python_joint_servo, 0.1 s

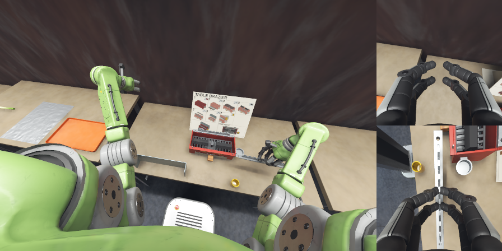R joints 30 -23 92 34 75 -152 40, 413 -334 171, -9 26 -96, 99 -3 -11, 0, tips 19 -6 145, 18 7 146, -18 7 146, -18 -6 145. L joints 29 -1 80 43 43 -95 101, 649 438 347, 69 10 -72, 15 -99 0, 13, tips 19 15 146, 18 -15 147, -18 -15 147, -18 15 146. Torso joints 800. Base. Camera 105 14 817, 57 11 -81, 18 -98 0
right.servo_j([0.520, -0.406, 1.597, 0.596, 1.311, -2.654, 0.702])
right.gripper.move(0.000)
right.move_thumb(0.019, -0.006, 0.145)
right.move_index(0.018, 0.007, 0.146)
right.move_middle(-0.018, 0.007, 0.146)
right.move_ring(-0.018, -0.006, 0.145)
left.servo_j([0.501, -0.020, 1.392, 0.746, 0.748, -1.654, 1.763])
left.gripper.move(0.013)
left.move_thumb(0.019, 0.015, 0.146)
left.move_index(0.018, -0.015, 0.147)
left.move_middle(-0.018, -0.015, 0.147)
left.move_ring(-0.018, 0.015, 0.146)
torso.move(0.800)
base.move(0.000, 0.000, 0.000)

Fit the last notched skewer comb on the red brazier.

right.servo_j([0.404, -0.477, 1.640, 0.634, 1.295, -2.581, 0.764])
right.move_thumb(0.019, 0.026, 0.122)
right.move_index(0.018, -0.038, 0.107)
right.move_middle(-0.018, -0.039, 0.107)
right.move_ring(-0.018, 0.037, 0.109)
left.servo_j([0.501, -0.019, 1.394, 0.744, 0.748, -1.654, 1.763])
left.move_thumb(0.018, 0.014, 0.147)
left.move_index(0.018, -0.014, 0.147)
left.move_ring(-0.018, 0.014, 0.147)
